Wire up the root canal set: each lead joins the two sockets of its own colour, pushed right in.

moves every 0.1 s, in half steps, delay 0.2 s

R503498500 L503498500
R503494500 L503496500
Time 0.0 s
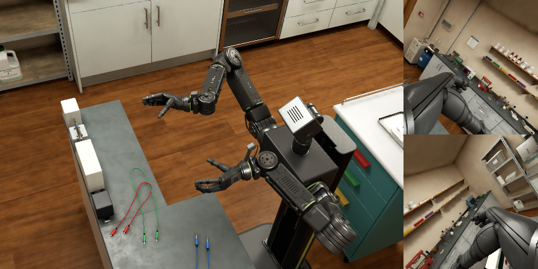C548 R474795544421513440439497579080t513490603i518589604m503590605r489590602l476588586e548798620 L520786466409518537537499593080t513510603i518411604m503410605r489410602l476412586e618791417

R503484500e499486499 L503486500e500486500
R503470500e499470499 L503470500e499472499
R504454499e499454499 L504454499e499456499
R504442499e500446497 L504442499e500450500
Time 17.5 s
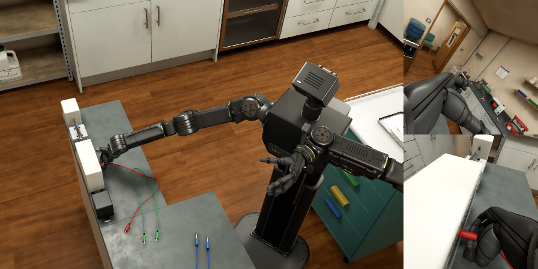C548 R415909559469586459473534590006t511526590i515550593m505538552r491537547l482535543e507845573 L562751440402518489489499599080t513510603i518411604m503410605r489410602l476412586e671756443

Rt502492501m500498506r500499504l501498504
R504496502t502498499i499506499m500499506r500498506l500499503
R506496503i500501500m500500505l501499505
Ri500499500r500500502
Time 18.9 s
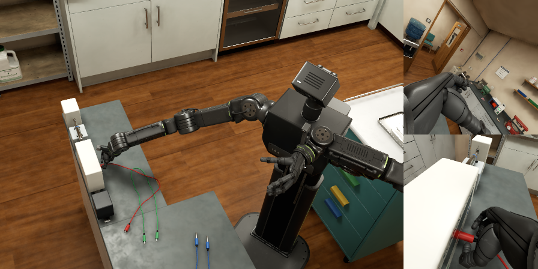C548 R416907561469586459473533590018t513518590i514561591m505537562r492534555l482533550e508845576 L562750440402518489489499599080t513510603i518411604m503410605r489410602l476412586e672756443

R555480453505470511500e529506566
R566486427505462514500e530506557
R572492407504458516500
R571494394504458516500
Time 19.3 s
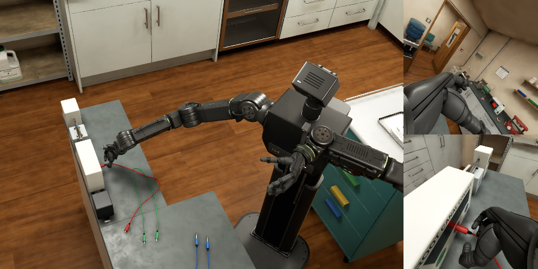C548 R421902558470586458464530588018t513518590i514561591m505537562r492534555l482533550e512846587 L562750440402518489489499599080t513510603i518411604m503410605r489410602l476412586e672756443

R568498386504458516500
R564500381505458517500
R563502380505458517500e508524479
R560504380504460516500e505524470
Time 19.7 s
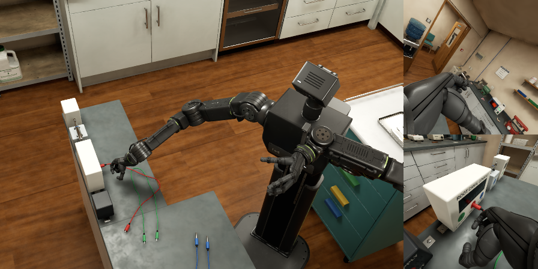C548 R435901538473584453438522575018t513518590i514561591m505537562r492534555l482533550e516848592 L562750440402518489489499599080t513510603i518411604m503410605r489410602l476412586e672756443

R560508380504460516500
R558512381504458516500
R554514388505458517500
R548516399507458516500
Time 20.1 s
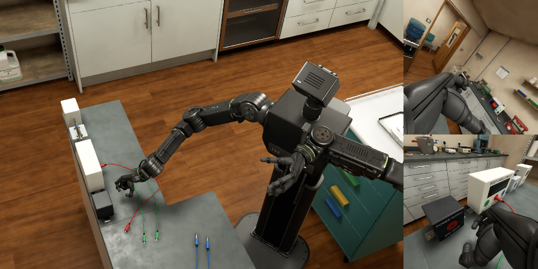C548 R445902517477583450420512558018t513518590i514561591m505537562r492534555l482533550e518853588 L562750440402518489489499599080t513510603i518411604m503410605r489410602l476412586e671755443

R540518418505464514500
R531516443503470511500
R522512465501480507500
hold
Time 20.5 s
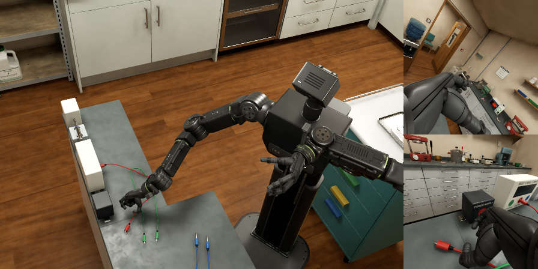C548 R453905499481583448407502538018t513518590i514561591m505537562r492534555l482533550e519858580 L562750440402518489489499599080t513510603i518411604m503410605r489410602l476412586e671755443

hold
hold
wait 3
R500500500
R499500499
